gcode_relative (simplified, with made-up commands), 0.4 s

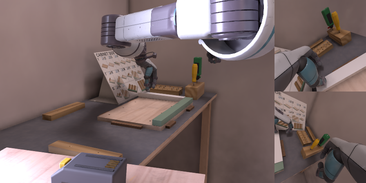R 631 -388 1064, 0 0 -100, 92 -40 0, 5, tips 24 40 133, 26 77 136, 9 54 93. L 876 -153 927, 0 0 -100, -48 88 0, 47, tips 22 -24 154, 29 -91 154, 6 -92 155. Base. Camera -450 855 1259, 80 -56 -21, -57 -82 0

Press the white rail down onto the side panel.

T1 G91 G1 X0.0 Y0.0 Z0.0 A0.0 B0.0 C0.0 S5.2
T2 G91 G1 X2.0 Y1.6 Z-32.5 A0.0 B0.0 C0.0 S47.0
